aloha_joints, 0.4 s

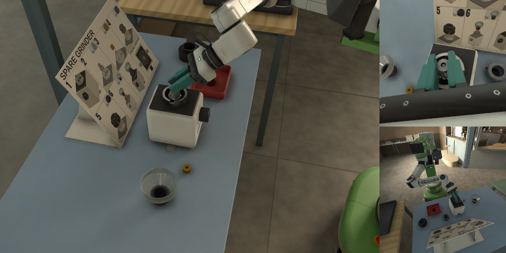R joints 15 84 -79 103 -135 68 55, 847 375 206, 64 47 -61, 59 -81 0, 20. Torso joints 310. Camera 424 1096 981, 30 -58 -75, -89 -46 0
[0.264, 1.474, -1.387, 1.796, -2.351, 1.191, 0.958, 0.21, 0.310]

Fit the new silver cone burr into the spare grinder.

[0.266, 1.451, -1.406, 1.798, -2.381, 1.179, 0.966, 0.11, 0.310]
